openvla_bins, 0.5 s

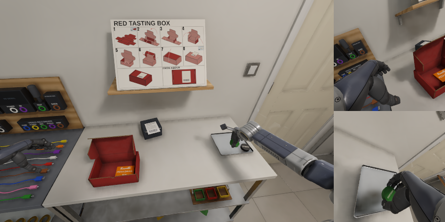R 385 180 771, 2 79 61, 40 -57 72, 42, tips 15 19 124, 21 74 125, 4 78 125, -13 71 121, -27 73 109. L -485 185 528, 34 62 71, 5 74 -68, 80, tips 15 0 125, 21 -94 125, 4 -94 125, -13 -94 122, -27 -94 107. Base. Head -7 36. Camera 1476, 0 -81 -58

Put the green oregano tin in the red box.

43 125 83 128 128 128 72 128 128 128 128 128 128 128 128 128 128 128 128 128 128 128 128 128 128 128 128 128 211 128 128 128 128 128 128 128 128 128 128 128 128 128 128 128 128 128 128 128 128
